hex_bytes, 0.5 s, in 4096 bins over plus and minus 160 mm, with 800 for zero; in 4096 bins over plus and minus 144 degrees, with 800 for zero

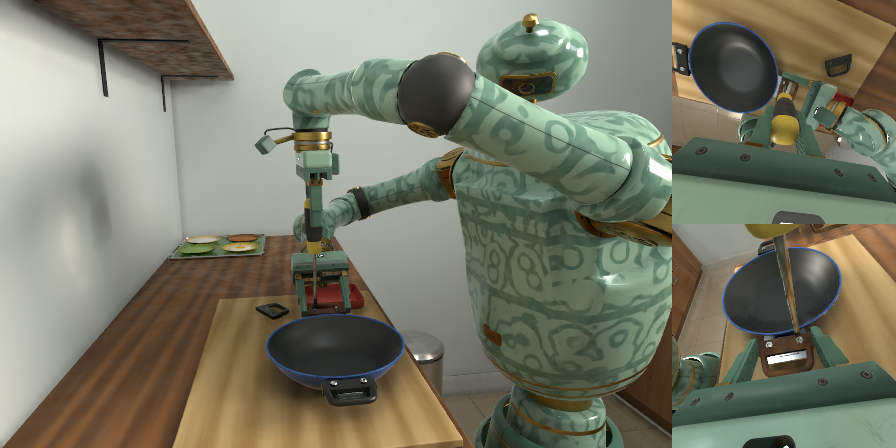R -23 314 787, 13 57 -81, -99 1 -16, 71. L -40 140 778, 1 100 2, -21 -2 98, 29. Base. Camera 384, 0 19 98, 100 1 0

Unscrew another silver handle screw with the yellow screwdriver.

8008008008008008007148237C780E7FC7FEB74FF7800800800
